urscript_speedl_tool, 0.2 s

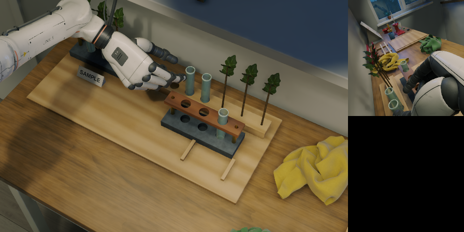R 3 1033 900, 75 60 27, 34 0 -94, 24, tips 21 35 176, 21 99 178, 8 62 105, -14 57 94, -30 55 85. Camera 1194, 0 81 58, 100 0 0

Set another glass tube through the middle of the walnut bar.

speedl(in_tool([0.001, 0.001, 0.036, 0.00, 0.00, 0.00]), a=5)
rq_move(212)
set_thumb([0.000, 0.000, 0.000])
set_index([0.000, 0.000, 0.000])
set_middle([0.000, 0.000, 0.000])
set_ring([0.000, 0.000, 0.000])
set_little([0.000, 0.000, 0.000])
